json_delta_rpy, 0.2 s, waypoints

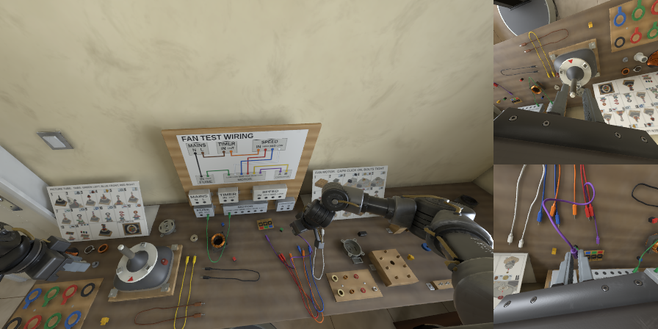R 462 -251 163, 18 13 -97, -33 94 6, 10. L 326 450 352, 17 -10 -98, 47 88 0, 28. Base. Camera 134 -6 865, 74 -6 -67, -7 -100 0

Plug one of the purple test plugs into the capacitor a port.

{"right": {"position": {"x": 57.0, "y": 9.8, "z": -9.8}, "rotation": {"roll": -1.6, "pitch": -8.4, "yaw": -10.2}, "grip": 0.00}, "left": {"position": {"x": -0.1, "y": -0.2, "z": 0.1}}, "base": {"forward": 0.1, "left": 0.0, "turn_left": 0.0}}
